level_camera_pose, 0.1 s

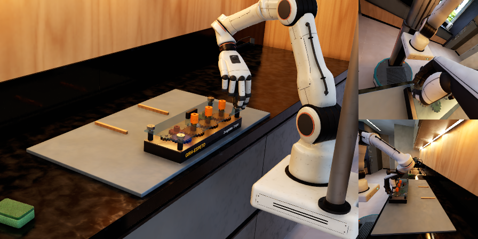R 253 623 1835, 2 100 1, 28 0 -96, 16, tips 21 47 176, 34 85 178, 9 85 178, -14 61 80, -31 59 72. Base. Camera 736, 2 36 93, 100 -5 0
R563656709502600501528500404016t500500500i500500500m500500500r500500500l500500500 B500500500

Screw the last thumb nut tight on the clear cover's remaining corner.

R563656709501600500501500400014i500501500l501500500
